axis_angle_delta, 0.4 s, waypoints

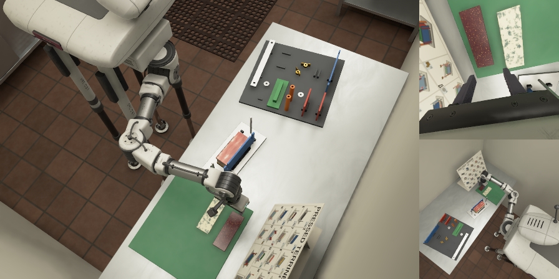R 732 -309 101, 4 -1 -100, -100 2 -4, 59. Base. Camera 964 -615 1416, -30 33 -89, 85 53 -9

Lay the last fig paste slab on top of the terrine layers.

position: 1.4 -6.6 -4.2; rotation: -0.07 0.96 0.29 2.5
base: 0.0 0.0 0.0
